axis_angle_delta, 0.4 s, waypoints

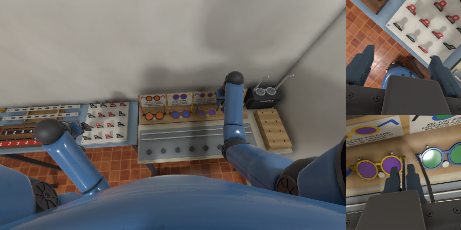R 564 -308 94, 9 0 -100, 1 -100 0, 15. L 369 399 212, 32 20 -93, 53 -85 0, 94. Base. Camera 94 -4 856, 47 -3 -88, -6 -100 0

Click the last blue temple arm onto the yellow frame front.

right position: -5.3 -0.1 0.1
left position: 0.0 0.0 0.0
base: 0.0 0.0 0.0
